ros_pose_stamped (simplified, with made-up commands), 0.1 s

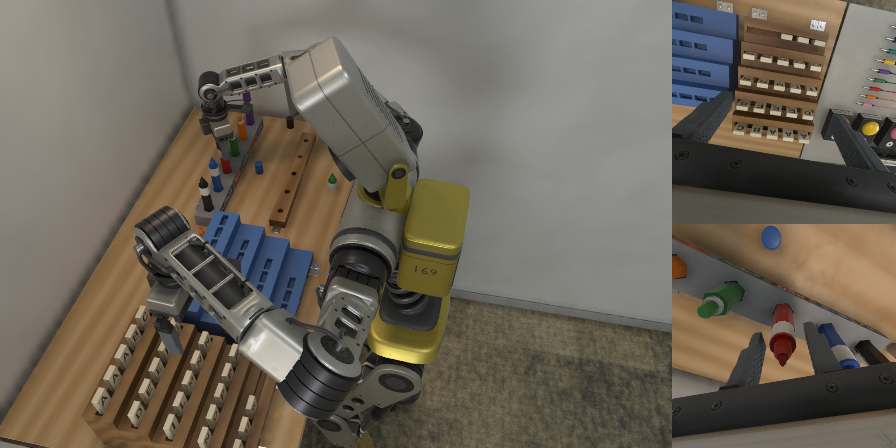R 549 -317 116, 0 0 -100, -66 76 0, 44. L 290 342 361, 0 0 -100, 0 100 0, 110. Base. Camera -73 776 1159, 17 -65 -74, -97 -26 0
right_pose: {position: {x: 0.5487, y: -0.3170, z: 0.1161}, orientation: {x: 0.350, y: -0.937, z: -0.001, w: 0.000}}
right_gripper: {position: 0.0439}
left_pose: {position: {x: 0.2902, y: 0.3420, z: 0.3608}, orientation: {x: 0.000, y: 1.000, z: 0.000, w: 0.000}}
left_gripper: {position: 0.1100}
base: {forward: 0.0000, left: 0.0000, turn_left: 0.000}

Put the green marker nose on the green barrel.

right_pose: {position: {x: 0.5469, y: -0.3182, z: 0.1436}, orientation: {x: 0.371, y: -0.929, z: -0.001, w: 0.000}}
base: {forward: -0.0001, left: 0.0000, turn_left: 0.000}
